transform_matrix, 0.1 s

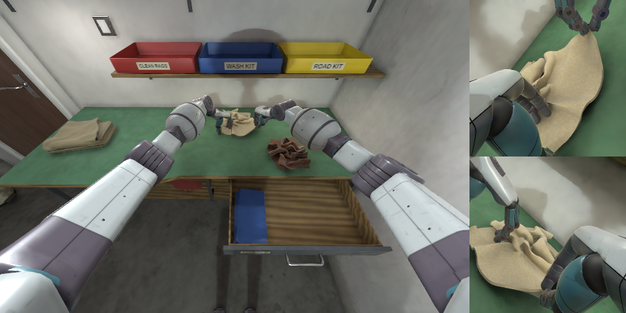R 962 -140 873, 21 11 -97, 87 43 24, 0, tips 20 48 152, 26 68 153, 5 68 154. L 983 66 822, 2 -2 -100, -74 67 -2, 63, tips 21 -16 154, 30 -100 155, 5 -99 155. Base. Head 0 49. Camera 181 0 1464, 66 0 -75, 0 -100 0
right matrix: -0.442 0.872 0.211 0.962 0.897 0.427 0.114 -0.140 0.009 0.240 -0.971 0.873; gripper: 0.000; thumb: 0.020 0.048 0.152; index: 0.026 0.068 0.153; middle: 0.005 0.068 0.154
left matrix: -0.669 -0.743 0.019 0.983 -0.743 0.669 -0.015 0.066 -0.001 -0.024 -1.000 0.822; gripper: 0.063; thumb: 0.021 -0.016 0.154; index: 0.030 -0.100 0.155; middle: 0.005 -0.099 0.155
base: 0.000 0.000 0.000
head: -0.001 0.848

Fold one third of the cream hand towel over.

right matrix: -0.441 0.872 0.211 0.962 0.897 0.426 0.114 -0.140 0.010 0.240 -0.971 0.873; thumb: 0.026 0.078 0.139; index: 0.029 0.048 0.145; middle: 0.007 0.059 0.149
left matrix: -0.669 -0.743 0.017 0.983 -0.743 0.669 -0.014 0.067 -0.001 -0.022 -1.000 0.817; gripper: 0.064; middle: 0.005 -0.100 0.155
